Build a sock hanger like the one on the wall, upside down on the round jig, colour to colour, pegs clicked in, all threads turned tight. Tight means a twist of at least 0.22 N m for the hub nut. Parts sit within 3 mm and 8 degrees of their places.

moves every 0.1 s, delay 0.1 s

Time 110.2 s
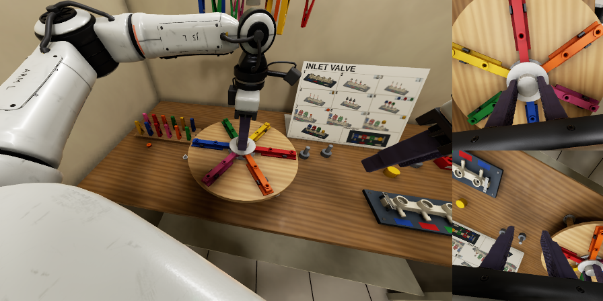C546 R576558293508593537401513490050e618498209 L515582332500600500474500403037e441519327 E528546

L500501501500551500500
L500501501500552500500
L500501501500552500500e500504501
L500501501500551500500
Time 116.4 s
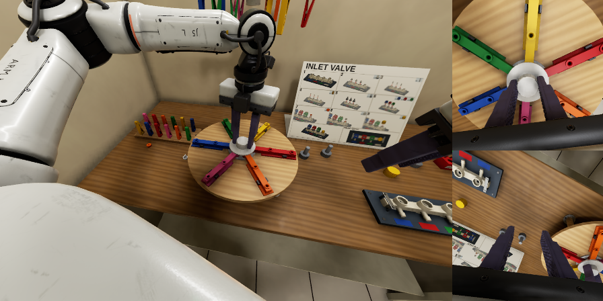C546 R576558292508593537401513490050e617498209 L515582332500600500583500444037e441514325 E528546

L499501501500554500500
L499501501500554500500
L499501501500555500500
L499501501500555500500e499505501
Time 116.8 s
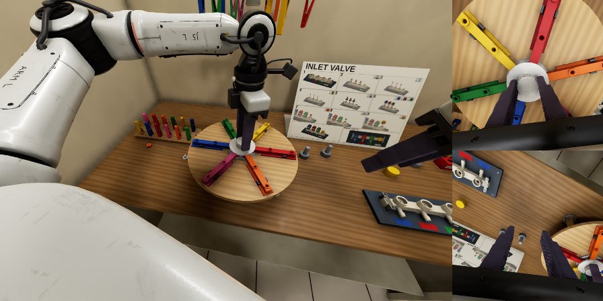C546 R576558293508593537401513490050e617498209 L515583332500600500514500401037e441517326 E528546

L499500501500554500500
L499500501500554500500
L499500502500554500500
L499500502500554500500e500504501
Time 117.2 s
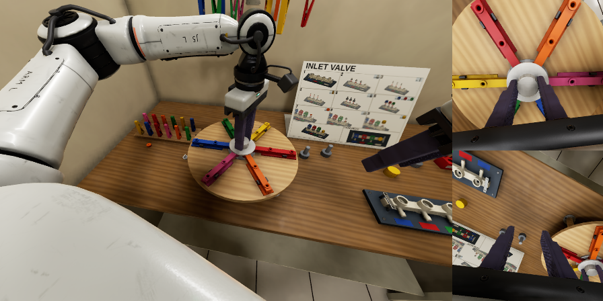C546 R576558292508593537401513490050e617498209 L515582331500600500436500423037e441520327 E528546

L499500502500554500500
L499500502501554500500
L500500502501550500500
L500500502501544500500
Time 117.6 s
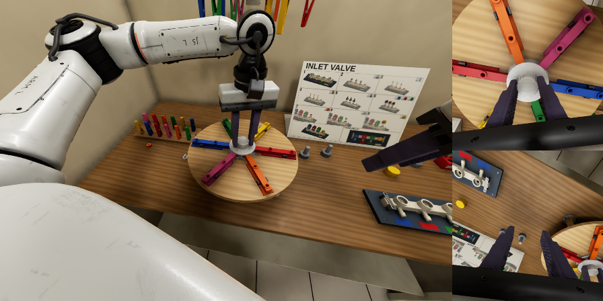C546 R576558293508593537401513490050e617498209 L515582331500600500400500495037e441522328 E528546

L500500502500538500500e499500500
L500500502500534500500
L500500502501534500500
L499500500501534500500
